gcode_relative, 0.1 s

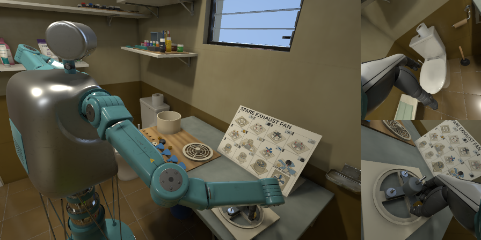R 358 -664 42, 0 0 -100, 95 33 0, 31, tips 16 19 125, 24 66 126, 6 64 125. L 365 446 157, 0 0 -100, -91 -42 0, 96, tips 15 12 123, 21 -106 124, 4 -106 125. Base. Camera -194 -767 627, 69 59 -42, 66 -75 4

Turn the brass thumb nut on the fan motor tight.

T1 G91 G1 X0.0 Y0.0 Z0.0 A0.2 B-0.2 C2.5 S16.4
T1 M100 (index) 0.1 -1.1 0.3
T1 M100 (middle) 0.0 -2.0 0.0
